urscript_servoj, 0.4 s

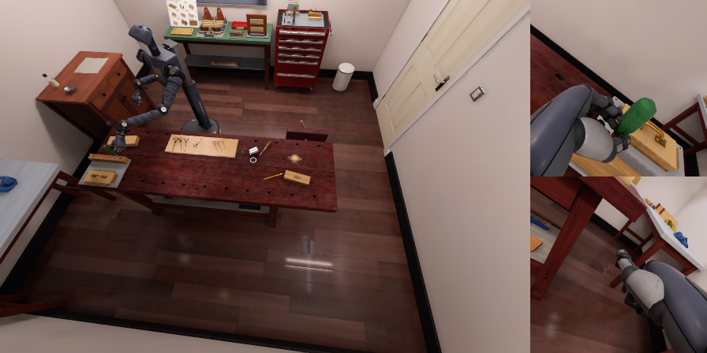R joints -33 14 22 129 50 -55 -33, 353 -294 788, 24 9 -97, 91 33 26, 0, tips 54 100 78, 23 47 56, 5 45 53, -12 42 47, -29 44 50. L joints 65 14 -32 46 -5 -47 122, 876 277 1044, 84 -32 -43, -32 -94 8, 13, tips 15 -35 124, 21 -62 125, 5 -63 125, -12 -57 122, -28 -59 109. Torso joints 688. Base. Camera 840 1716 2207, -36 -26 -90, -58 81 -1
servoj([-0.5812, 0.2470, 0.3795, 2.2575, 0.8665, -0.9516, -0.5785]) # right
rq_move(255) # right
set_thumb([0.054, 0.100, 0.078]) # right
set_index([0.023, 0.047, 0.056]) # right
set_middle([0.005, 0.045, 0.053]) # right
set_ring([-0.012, 0.042, 0.047]) # right
set_little([-0.029, 0.044, 0.050]) # right
servoj([1.1374, 0.2419, -0.5608, 0.7965, -0.0931, -0.8286, 2.1261]) # left
rq_move(220) # left
set_thumb([0.015, -0.035, 0.124]) # left
set_index([0.021, -0.062, 0.125]) # left
set_middle([0.005, -0.063, 0.125]) # left
set_ring([-0.012, -0.057, 0.122]) # left
set_little([-0.028, -0.059, 0.109]) # left
set_torso([0.688])
set_base([0.000, 0.000, 0.0000])

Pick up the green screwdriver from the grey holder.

set_index([0.023, 0.048, 0.055]) # right
set_middle([0.005, 0.046, 0.052]) # right
set_ring([-0.012, 0.044, 0.046]) # right
set_little([-0.029, 0.045, 0.049]) # right
servoj([1.1431, 0.2347, -0.5615, 0.7782, -0.1067, -0.8258, 2.1384]) # left
rq_move(255) # left
set_thumb([0.016, -0.044, 0.121]) # left
set_index([0.021, -0.060, 0.124]) # left
set_middle([0.005, -0.056, 0.122]) # left
set_base([0.000, 0.000, -0.0002])
